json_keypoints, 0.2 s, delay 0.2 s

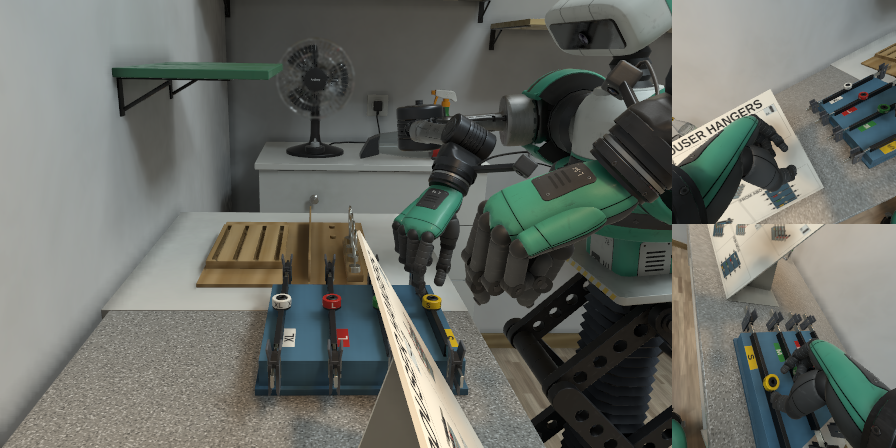R 381 188 101, -1 2 -100, 71 70 0, 19, tips 15 23 124, 15 71 126, 7 44 70, -10 39 62, -21 39 55. L 381 477 217, 3 -25 -97, -100 2 -4, 12, tips 15 -28 124, 15 -66 125, 7 -43 74, -10 -41 66, -21 -40 59. Base. Camera 553 926 421, -4 -95 -30, -100 4 2
{"right": {"points": [383.0, 185.8, 221.2, 367.3, 174.2, 101.2, 395.1, 201.5, 101.2], "thumb": [14.8, 23.2, 124.0], "index": [15.2, 70.7, 125.5], "middle": [6.8, 43.7, 70.3], "ring": [-9.6, 39.5, 61.7], "little": [-21.2, 39.0, 55.5]}, "left": {"points": [377.0, 507.7, 333.5, 364.9, 477.5, 216.8, 397.1, 476.8, 218.1], "thumb": [15.0, -27.6, 124.5], "index": [15.2, -66.4, 125.2], "middle": [6.5, -43.4, 73.8], "ring": [-9.7, -40.7, 66.2], "little": [-20.9, -39.5, 59.1]}, "base": [0.0, 0.0, 0.000]}

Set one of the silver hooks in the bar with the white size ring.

{"right": {"points": [409.8, 84.8, 255.9, 387.5, 84.4, 136.3, 417.9, 110.3, 137.2], "thumb": [15.0, 23.4, 124.0], "index": [15.2, 71.0, 125.5], "middle": [6.1, 43.6, 74.4], "ring": [-9.6, 39.4, 64.9], "little": [-21.3, 38.5, 58.7]}, "left": {"points": [377.0, 507.1, 333.7, 364.7, 477.0, 217.0, 397.2, 476.3, 218.3], "thumb": [15.2, -27.7, 124.5], "index": [15.0, -66.3, 125.0], "middle": [6.4, -43.6, 73.8], "ring": [-9.7, -40.7, 65.8], "little": [-21.5, -39.5, 58.4]}, "base": [0.0, 0.2, 0.000]}
